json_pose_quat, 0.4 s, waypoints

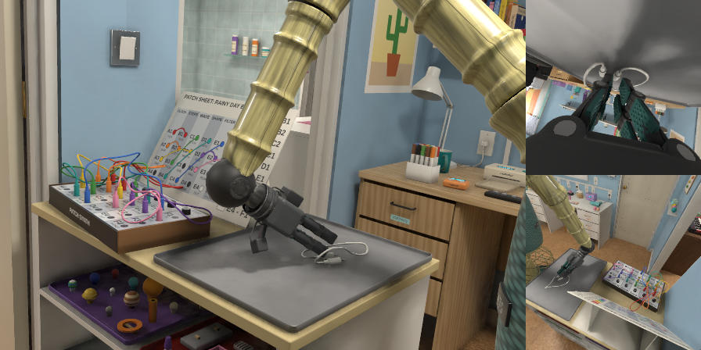R 460 -387 865, -65 -55 -53, 65 -76 0, 14. Base. Camera 329 594 1217, 25 -94 -23, -96 -27 8
{"arm": {"position": [0.460, -0.387, 0.865], "rotation": [0.168, 0.821, 0.302, -0.455], "gripper": 0.014}, "base": [0.000, 0.000, 0.000]}

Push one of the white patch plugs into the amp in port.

{"arm": {"position": [0.460, -0.387, 0.855], "rotation": [0.167, 0.821, 0.302, -0.454]}}
